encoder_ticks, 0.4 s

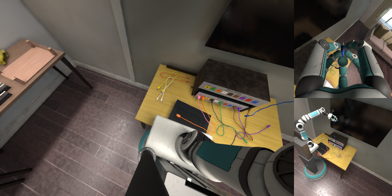R joints 21 -14 89 134 -64 -8, 453 -318 1552, 33 -81 -49, -90 -10 -43, 21, tips 0 -24 146, 23 -8 147, 8 8 143, 12 -17 93, -10 -6 143. Torso joints 714. Base. Camera -3 209 1637, 39 16 -91, 37 -93 0
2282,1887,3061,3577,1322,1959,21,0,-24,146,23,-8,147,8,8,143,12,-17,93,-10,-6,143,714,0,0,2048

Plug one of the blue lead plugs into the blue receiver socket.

2414,1904,3105,3539,1467,1959,7,0,-24,146,23,-8,147,-3,-1,135,12,-17,94,2,2,134,714,0,0,2048
